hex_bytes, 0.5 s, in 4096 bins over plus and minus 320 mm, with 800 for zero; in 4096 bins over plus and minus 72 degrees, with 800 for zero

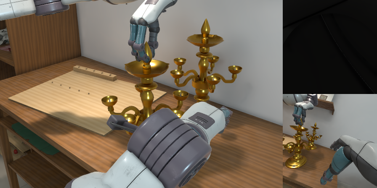R 95 386 566, 3 86 52, 65 -41 64, 119, tips 21 -14 152, 30 130 154, 6 130 155. L 8 294 894, -1 100 -2, 55 2 84, 23, tips 22 -36 153, 34 -78 155, 9 -80 155. Base. Camera 664, -1 42 91, 100 3 0

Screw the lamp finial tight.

8008008008008008000008008008008008008008008008008077FB8008047E32D3C638068308088047CD8098017D9808800800800
